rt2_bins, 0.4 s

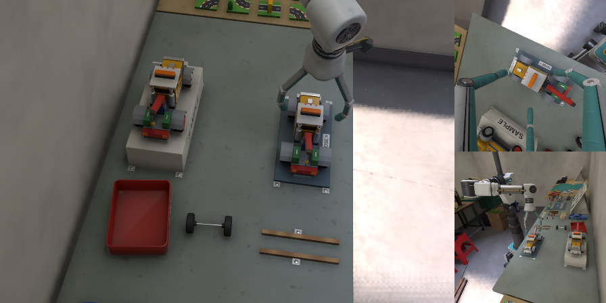R 497 -288 150, 7 -27 -96, -18 94 -28, 116, tips 0 -64 200, 56 32 200, -56 32 200. Camera 372 553 1016, 22 -58 -79, -92 -39 3

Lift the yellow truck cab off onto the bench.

0 128 127 84 117 127 135 116 128 132 128 124 126 128 132 126 128
